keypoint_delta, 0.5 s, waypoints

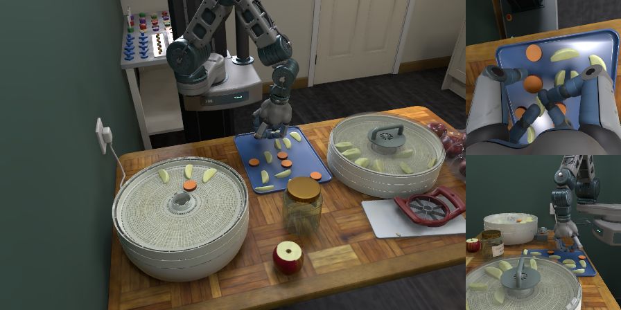R 93 720 1048, -16 98 14, 75 21 -63, 31, tips 0 -51 157, 21 0 125, 0 -1 148, -21 0 125. Base. Camera 772, -3 60 80, 100 5 0

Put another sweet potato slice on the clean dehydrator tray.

R391415389502508445497498500t500504499i500500500m500497498r500500500 B500500500
